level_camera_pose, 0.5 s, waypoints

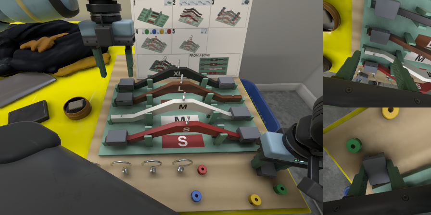R 266 385 111, 0 100 -1, -98 0 19, 36. L -121 250 317, 0 97 -26, 100 1 2, 62. Base. Head 26 52. Camera 412, 0 79 61, 100 0 0
R567596278500600499402500519036 L470562329500597474600501502062 B500500500 E500500

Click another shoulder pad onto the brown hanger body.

R567579284500600499407500536000 L470562329499597474600501502062
